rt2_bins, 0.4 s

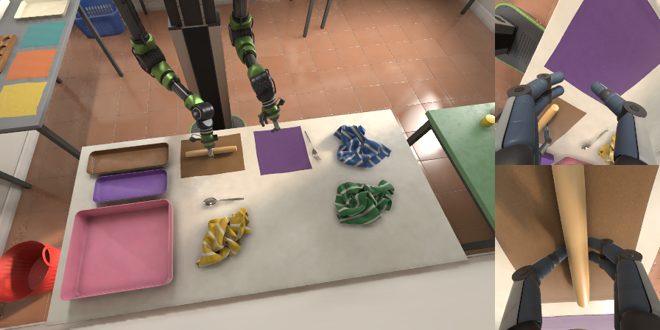R 432 -1 21, 0 0 -100, -100 0 0, 27, tips 0 -23 145, 12 21 147, -12 21 147. L 403 292 132, 0 0 -100, 85 52 0, 40, tips 0 29 146, 12 -28 147, -12 -28 147. Base. Camera 1044 117 1057, -44 5 -90, 13 99 -1

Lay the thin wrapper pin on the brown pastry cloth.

0 128 128 128 128 128 128 178 128 121 129 128 135 129 128 135 129 128 128 128 128 128 128 175 128 128 128 128 128 128 128 128 128 128 128 128
